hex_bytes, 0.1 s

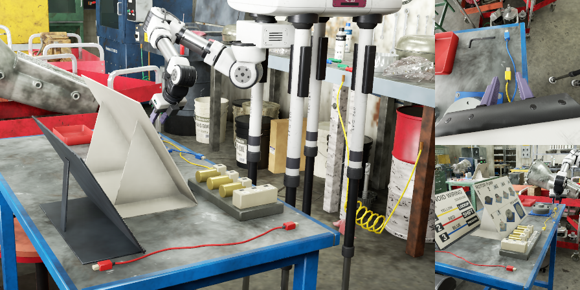R -190 461 1949, -42 77 49, 76 1 65, 36. Base. Camera 527, 1 27 96, 100 -3 0

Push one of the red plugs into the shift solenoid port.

800800800800800800AD4800800800
